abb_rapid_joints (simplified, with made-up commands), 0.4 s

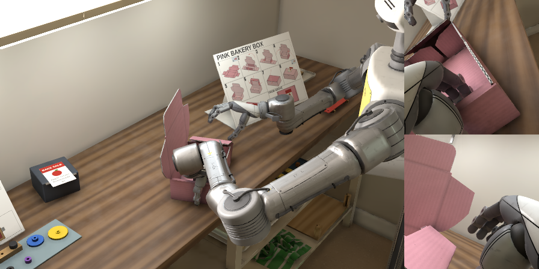R joints 11 57 -47 120 -39 -36 110, 575 -203 96, 58 40 -71, 78 -5 62, 79, tips 11 3 134, 25 98 135, 6 98 136, -11 99 131. L joints 53 50 -65 109 84 -51 -27, 569 90 18, 0 -1 -100, -3 100 -1, 50, tips 13 -17 134, 25 -83 135, 6 -83 135, -11 -85 131. Torso joints 770. Base. Camera 223 1408 1063, 22 -83 -52, -96 -26 2
T_ROB_R: MoveAbsJ [10.6,56.6,-47.1,119.9,-38.9,-36.3,109.8], v10, fine, tool0;
T_ROB_R: g_MoveTo 78.7;
T_ROB_R: Set_thumb [10.8,3.4,134.3];
T_ROB_R: Set_index [25.1,98.2,135.4];
T_ROB_R: Set_middle [6.5,98.3,135.5];
T_ROB_R: Set_ring [-11.4,99.1,131.0];
T_ROB_L: MoveAbsJ [53.1,49.6,-65.4,108.7,84.4,-51.1,-27.5], v10, fine, tool0;
T_ROB_L: g_MoveTo 50.1;
T_ROB_L: Set_thumb [13.0,-16.6,133.9];
T_ROB_L: Set_index [25.5,-83.1,134.6];
T_ROB_L: Set_middle [6.2,-82.8,134.6];
T_ROB_L: Set_ring [-11.4,-85.4,131.2];
Set_torso [770.3];
Set_base [0.0,0.0,0.0];

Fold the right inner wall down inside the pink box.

T_ROB_R: MoveAbsJ [8.4,51.7,-46.0,115.3,-45.5,-33.8,112.1], v80, fine, tool0;
T_ROB_R: g_MoveTo 78.6;
T_ROB_R: Set_thumb [10.5,3.5,134.3];
T_ROB_R: Set_index [25.1,98.3,135.4];
T_ROB_R: Set_middle [6.5,98.4,135.5];
T_ROB_R: Set_ring [-11.4,99.2,131.0];
T_ROB_L: MoveAbsJ [52.6,48.8,-66.2,107.2,83.8,-51.0,-28.1], v20, fine, tool0;
T_ROB_L: g_MoveTo 52.7;
T_ROB_L: Set_thumb [12.7,-16.8,133.9];
T_ROB_L: Set_index [24.3,-86.3,135.6];
T_ROB_L: Set_middle [7.2,-86.1,135.4];
T_ROB_L: Set_ring [-11.6,-85.6,131.0];
Set_base [-0.1,0.1,0.0];
